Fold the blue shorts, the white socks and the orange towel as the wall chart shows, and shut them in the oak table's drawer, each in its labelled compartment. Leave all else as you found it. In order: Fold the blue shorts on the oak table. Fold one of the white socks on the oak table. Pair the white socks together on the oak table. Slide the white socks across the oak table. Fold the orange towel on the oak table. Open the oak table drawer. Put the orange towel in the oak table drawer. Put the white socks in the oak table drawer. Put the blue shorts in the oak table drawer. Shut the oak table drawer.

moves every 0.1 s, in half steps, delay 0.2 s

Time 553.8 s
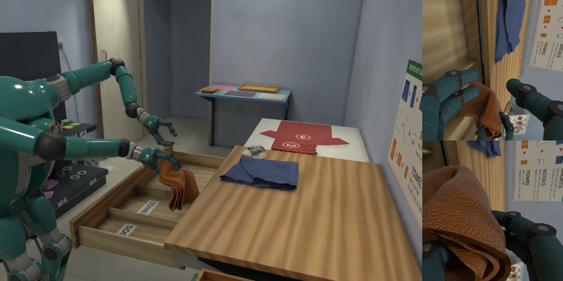C519 R470636553593522472521402494004t500481644i512503644m488503644e372602513 L459627614581543459538410481032t500525645i512476647m488476647e380559691

R503526499
R502514501
R500506500
hold
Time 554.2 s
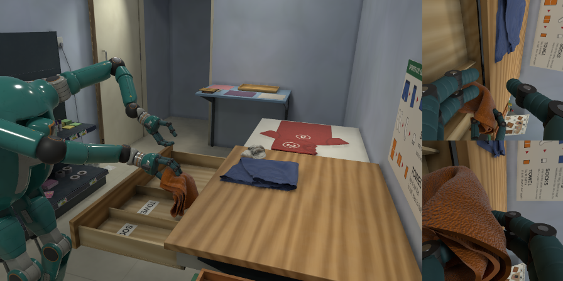C519 R471642552594521472520402494004t500482644i512503644m488503644e371605515 L459627614581543459538410481032t500525645i512476647m488476647e380559691

hold
hold
hold
hold
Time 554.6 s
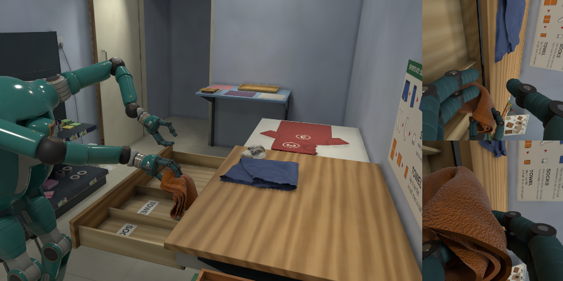C519 R471642553594521472520402494004t500482644i512503644m488503644e370606515 L459627614581543459538410481032t500525645i512476647m488476647e380559691

hold
hold
hold
hold
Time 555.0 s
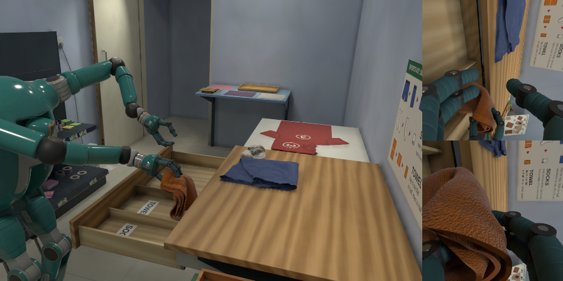C519 R471642552594521472520402494004t500482644i512503644m488503644e370606515 L459627614581543459538410481032t500525645i512476647m488476647e380559691

hold
hold
hold
hold
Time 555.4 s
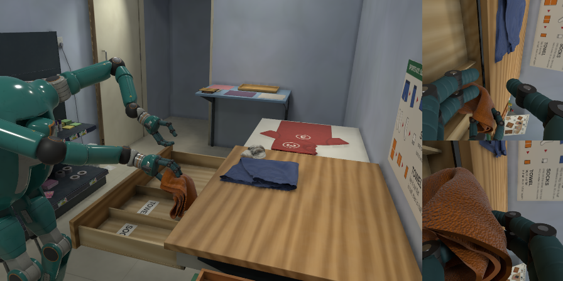C519 R471642552594521472520402494004t500482644i512503644m488503644e370606515 L459627614581543459538410481032t500525645i512476647m488476647e380559691

hold
hold
hold
hold
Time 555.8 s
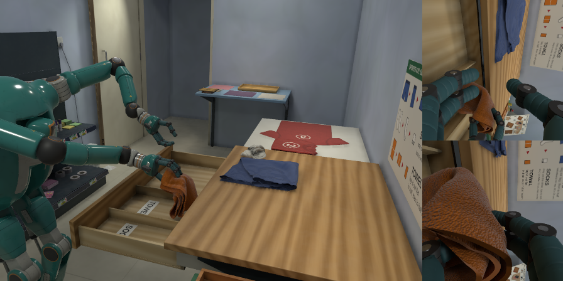C519 R471642552594521472520402494004t500482644i512503644m488503644e370606515 L459627614581543459538410481032t500525645i512476647m488476647e380559691

hold
hold
hold
hold
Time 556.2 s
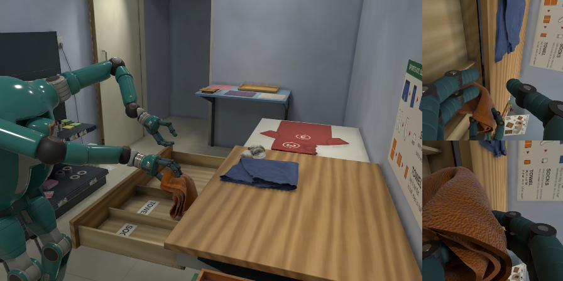C519 R471642552594521472520402494004t500482644i512503644m488503644e370606515 L459627614581543459538410481032t500525645i512476647m488476647e380559691

hold
hold
hold
hold
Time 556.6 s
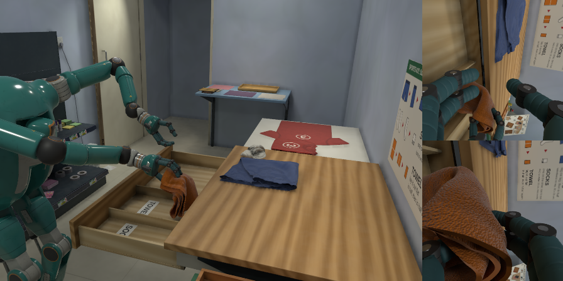C519 R471642552594521472520402494004t500482644i512503644m488503644e370606515 L459627614581543459538410481032t500525645i512476647m488476647e380559691

hold
hold
hold
hold
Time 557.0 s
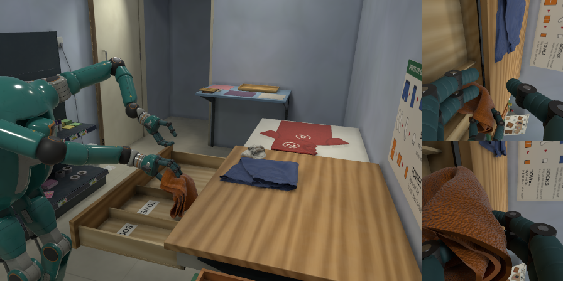C519 R471642552594521472520402494004t500482644i512503644m488503644e370606515 L459627614581543459538410481032t500525645i512476647m488476647e380559691

hold
hold
hold
hold
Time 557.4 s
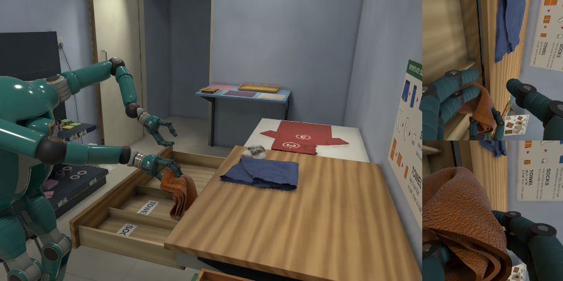C519 R471642552594521472520402494004t500482644i512503644m488503644e370606515 L459627614581543459538410481032t500525645i512476647m488476647e380559691

hold
hold
hold
hold
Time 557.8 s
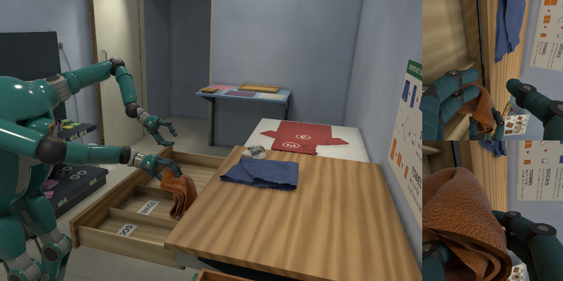C519 R471642552594521472520402494004t500482644i512503644m488503644e370606515 L459627614581543459538410481032t500525645i512476647m488476647e380559691

hold
hold
hold
hold
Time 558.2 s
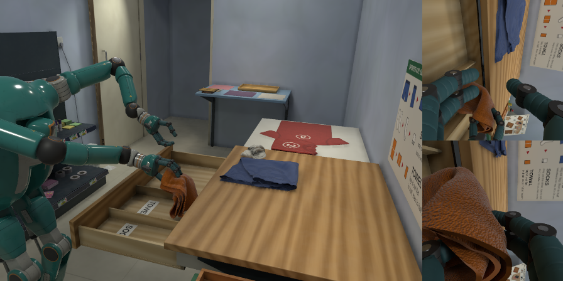C519 R471642552594521472520402494004t500482644i512503644m488503644e370606515 L459627614581543459538410481032t500525645i512476647m488476647e380559691

hold
hold
hold
hold
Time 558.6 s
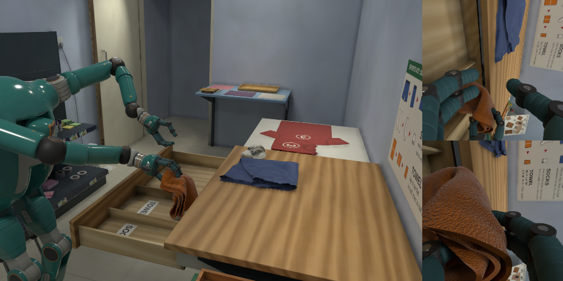C519 R471642552594521472520402494004t500482644i512503644m488503644e370606515 L459627614581543459538410481032t500525645i512476647m488476647e380559691

hold
hold
hold
hold
